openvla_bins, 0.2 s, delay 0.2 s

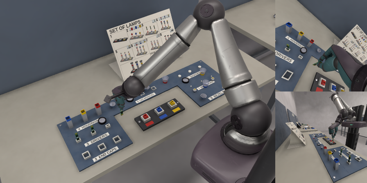R -78 66 1133, 3 71 70, -53 -59 62, 0, tips 15 38 125, 16 52 126, 6 44 68, -10 41 61, -21 40 55. Camera 962, -3 -71 -70

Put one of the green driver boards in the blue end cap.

162 120 137 127 128 128 0 128 128 128 128 128 128 128 128 128 128 128 128 128 128 128
